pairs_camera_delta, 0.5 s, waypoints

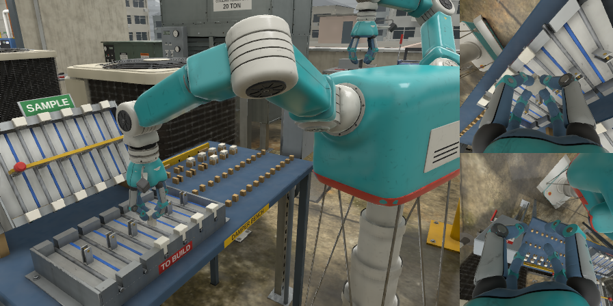R 456 -323 1153, 1 94 34, -82 20 -54, 40, tips 0 -27 123, 26 0 123, 0 26 123, -26 0 123. L -173 130 723, 2 94 35, -56 30 -77, 20, tips 0 16 122, 14 0 121, 0 -18 123, -14 0 121. Base. Camera 488, -1 -94 -34

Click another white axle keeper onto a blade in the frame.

R: position x=+0 y=+0 z=+0 grip=+1 thumb thumb_x=+0 thumb_y=+0 thumb_z=+0 index index_x=+0 index_y=+0 index_z=+0 middle middle_x=+0 middle_y=+0 middle_z=+0 ring ring_x=+0 ring_y=+0 ring_z=+0 | L: position x=-9 y=+46 z=-67 rotation rx=-0.3 ry=-0.1 rz=+0.3 grip=-14 thumb thumb_x=+0 thumb_y=-34 thumb_z=-31 index index_x=-39 index_y=+0 index_z=-41 middle middle_x=+0 middle_y=+45 middle_z=-52 ring ring_x=+40 ring_y=+0 ring_z=-43 | base forward=+0 left=+0 turn_left=+0.0
